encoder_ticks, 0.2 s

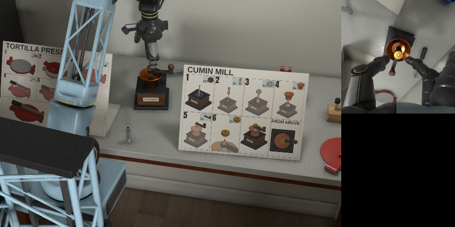R joints 10 25 12 103 -6 52 -27, 700 -2 194, 0 1 -100, 85 53 0, 41, tips 0 -34 176, 30 125 157, 0 30 178, -30 125 157. Torso joints 527. Camera -782 -582 1237, 73 25 -63, 32 -95 0
2156,2337,2182,3221,1980,2640,1739,41,0,-34,176,30,125,157,0,30,178,-30,125,157,527

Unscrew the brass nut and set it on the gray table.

2155,2346,2181,3228,1977,2624,1737,33,0,-30,175,30,124,158,0,24,177,-30,124,158,527
